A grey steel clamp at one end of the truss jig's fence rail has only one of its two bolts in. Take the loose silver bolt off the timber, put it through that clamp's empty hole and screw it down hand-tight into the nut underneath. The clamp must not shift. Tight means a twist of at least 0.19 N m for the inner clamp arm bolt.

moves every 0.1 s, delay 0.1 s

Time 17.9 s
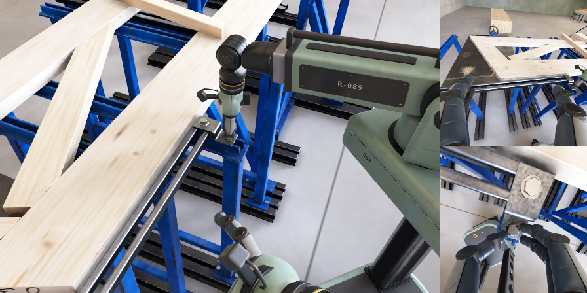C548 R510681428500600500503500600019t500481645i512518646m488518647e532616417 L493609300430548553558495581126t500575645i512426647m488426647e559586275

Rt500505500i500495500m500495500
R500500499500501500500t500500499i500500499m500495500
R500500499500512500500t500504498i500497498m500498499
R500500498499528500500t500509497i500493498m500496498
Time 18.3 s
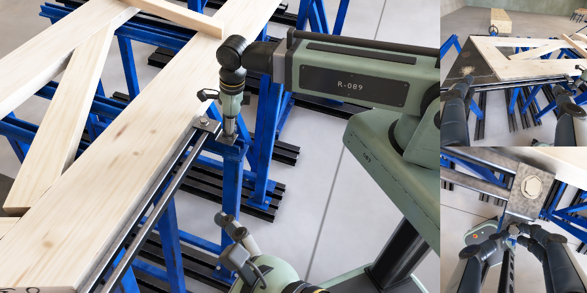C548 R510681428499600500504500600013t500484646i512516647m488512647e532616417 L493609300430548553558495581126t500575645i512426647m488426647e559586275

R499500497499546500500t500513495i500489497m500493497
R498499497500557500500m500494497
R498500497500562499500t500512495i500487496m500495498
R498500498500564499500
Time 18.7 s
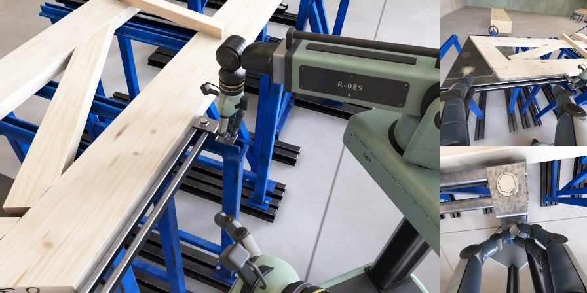C548 R509681427500600500554500584007t500487645i512516647m488505644e532616416 L493609300430548553558495581126t500575645i512426647m488426647e559586275

R498500499500553500500t500510496i500487496m500500501
R499500499500533500500t500511495i500487495m500499500
hold
Rm500499499
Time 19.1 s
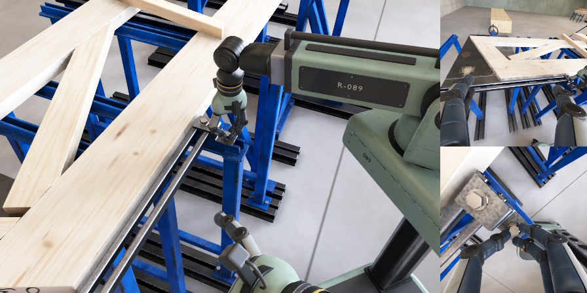C548 R509681427500600501590500543006t500487645i512516647m488504644e531616416 L493609300430548553558494581126t500575645i512426647m488426647e559586275

hold
hold
R501499500500493500500t500506498i500493498
R501499500500484500500t500501500i500499500
R502499501500468500500t500498500i500502500m500503501
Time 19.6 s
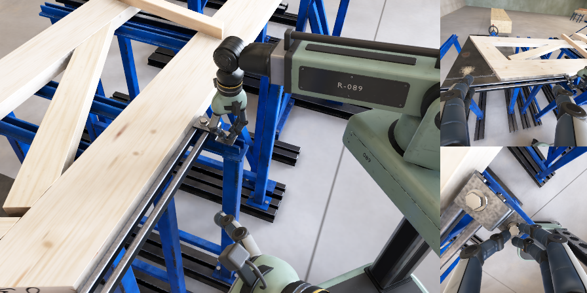C548 R509681427500600501589499545006t500486645i512516647m488503643e531616416 L493609300430548553558494581126t500575645i512426647m488426647e559586275

R502499501499456500500t500496500i500504500m500505501
R502500502499446500500i500504500
R502499502500443500500i500501500
R502499502500444501500i500499500m500506501
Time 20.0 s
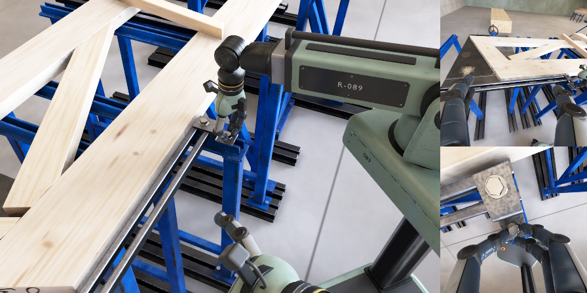C548 R510681427500600500555500583014t500483645i512520647m488508644e531616416 L493609300430548553558495581126t500575645i512426647m488426647e559586275

R501499502500450501500t500499500m500508502
R501499501500466500500
Rt500499500m500505502
Rm500503501
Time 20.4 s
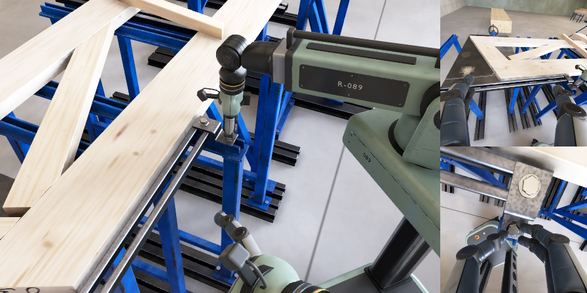C548 R510681428500600500505500600018t500482645i512518647m488515645e532616417 L493609300430548553558495581126t500575645i512426647m488426647e559586275

Rm500502501
hold
Rt500505500i500494500m500496500
R499500500
Rt500505500i500497500m500495500
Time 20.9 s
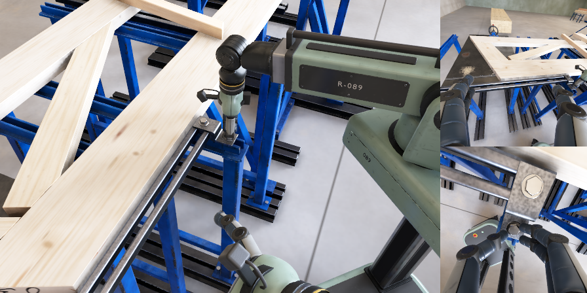C548 R510681428500600500503500600015t500484645i512517647m488515646e532616417 L493609300430548553558495581126t500575645i512426647m488426647e559586275

R499500499500501500500t500499500i500500499m500496500
R500500499500505500500t500504498i500495498m500499499
R499500498500520500500t500508496i500491497m500496498
R499500498500537500500t500513495i500488496m500493497
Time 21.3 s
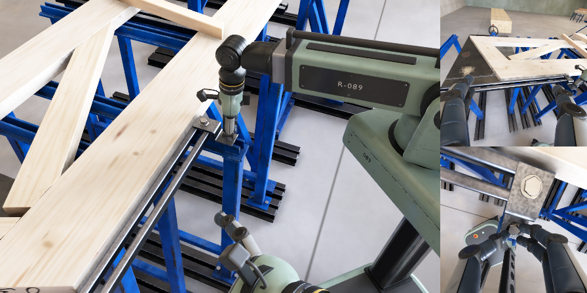C548 R510681428500600500507500600012t500485645i512516647m488511646e532616417 L493609300430548553558495581126t500575645i512426647m488426647e559586275

R499500497500552500500i500488496
R498500497500560500500
R497500498500564500500
R497500498500561500500i500487496
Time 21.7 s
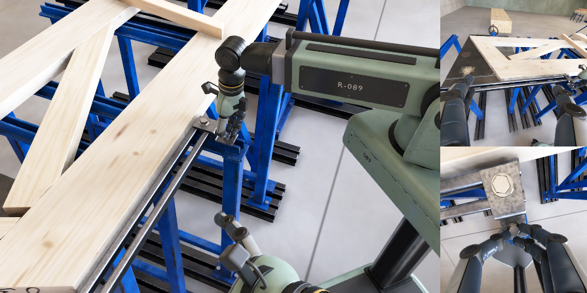C548 R509681427500600500561500579006t500487645i512516647m488505643e532616416 L493609300430548553558494581126t500575645i512426647m488426647e559586275

R498500499500543500500
R499500500500523500500
R500500500i500485495
hold
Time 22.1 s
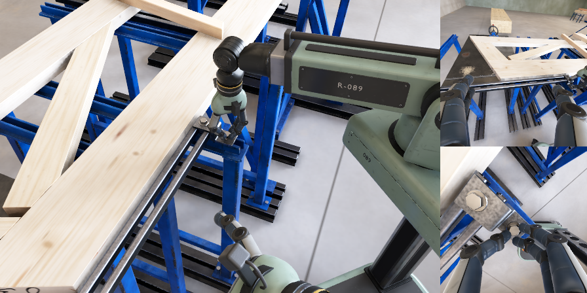C548 R509681427500600501591499542006t500487645i512516647m488505643e531616416 L493609300430548553558494581126t500575645i512426647m488426647e559586275

hold
R501500500499492500500t500508497i500489497
R501500500499483500500t500503499i500496499
R502500501499468501500t500499500i500501500m500501500
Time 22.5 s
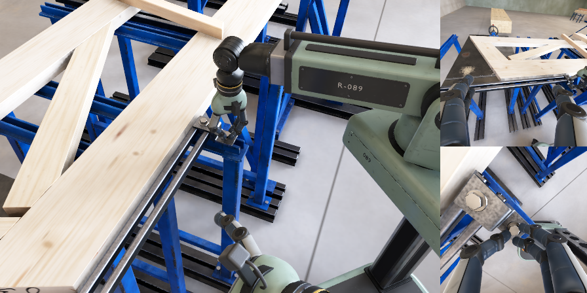C548 R509681427500600500589499545006t500487645i512516647m488505643e531616416 L493609300430548553558494581126t500575645i512426647m488426647e559586275

R502500502500455501500t500497500i500504500m500504500
R502500502500446500500t500496500i500504500
R502499502500443500500m500504500
R502499502500444500500i500501500
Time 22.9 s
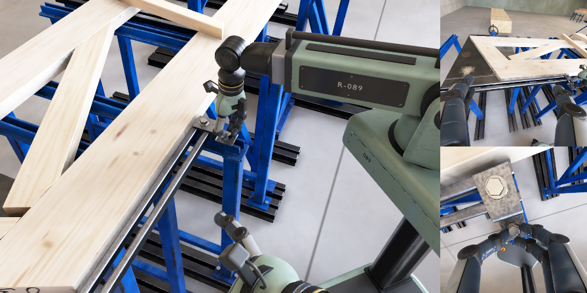C548 R509681427500600500562500578012t500484645i512519647m488507643e532616416 L493609300430548553558494581126t500575645i512426647m488426647e559586275

R502499502500450500500i500499500m500505501
R501499501500466500500
R500499500500483500500
Rt500499500m500504501
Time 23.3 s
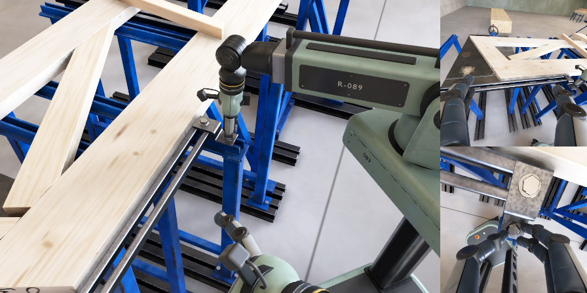C548 R510681428500600500505500600016t500483645i512519647m488512644e532616417 L493609300430548553558495581126t500575645i512426647m488426647e559586275

Ri500499499m500504502
Rm500504502
Rt500504501i500494500m500499502
R500500500i500495500m500497501
Rt500504500i500495500m500496500
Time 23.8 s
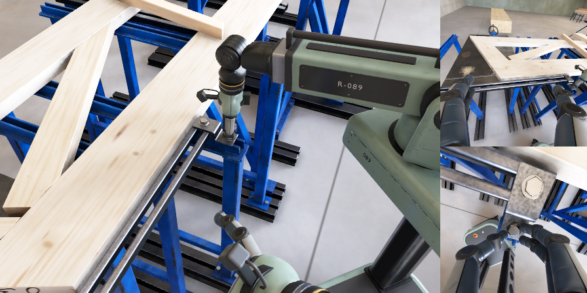C548 R510681428500600500503500600018t500482645i512518646m488516646e532616417 L493609300430548553558495581126t500575645i512426647m488426647e559586275

R500500499500501500500t500501500i500500499m500495500
R500500499500505500500t500506498i500495499m500497499
R500500498500520500500t500511496i500491497m500495498
R499500498500537500500t500514494i500488496m500493496
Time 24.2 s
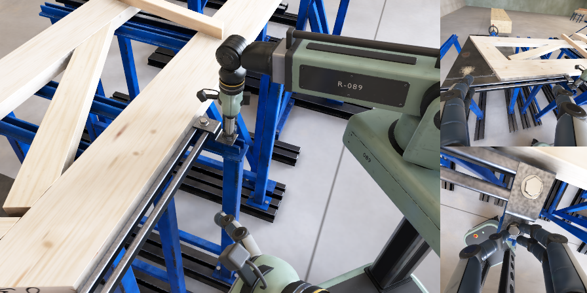C548 R510681428500600500505500600012t500485646i512517647m488511647e532616417 L493609300430548553558495581126t500575645i512426647m488426647e559586275

R499500497500552500500
R498500498500560500500i500486495m500495498
R498500498500564500500
R497500498500561500500m500499500
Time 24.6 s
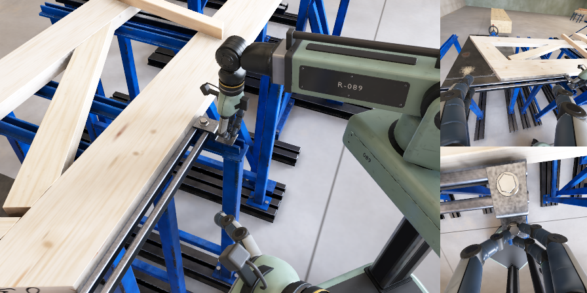C548 R510681427500600500546500589007t500487645i512517647m488505643e532616416 L493609300430548553558494581126t500575645i512426647m488426647e559586275

R498500499500543500500
R499500500499523500500
R500500500
hold
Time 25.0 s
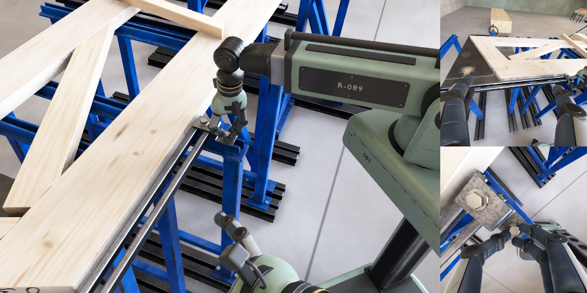C548 R509681427500600501590500543006t500487645i512516647m488504643e531616416 L493609300430548553558495581126t500575645i512426647m488426647e559586275

hold
R501500500500492500500t500509496i500489496
R501499500500483500500t500503499i500496499
R502499501500468500500t500499500i500501500m500501500
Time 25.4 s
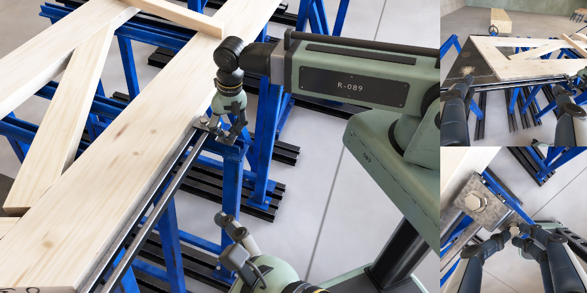C548 R509681427500600500590500543006t500487645i512516647m488504643e531616416 L493609300430548553558494581126t500575645i512426647m488426647e559586275

R502500501500455500500t500497500i500504500m500504500
R502500502500446500500t500496500i500505500m500505500
R502500502500443500500i500503500
R502499502500445500500i500499500
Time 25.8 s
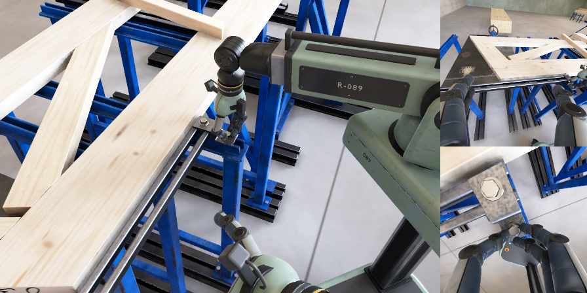C548 R509681427500600500562500578012t500484645i512519647m488506643e531616416 L493609300430548553558495581126t500575645i512426647m488426647e559586275

R501499502500450500500t500499500i500498500m500504501
R501499501500466500500t500499500
R500499501500482500500m500505502
Rm500505503
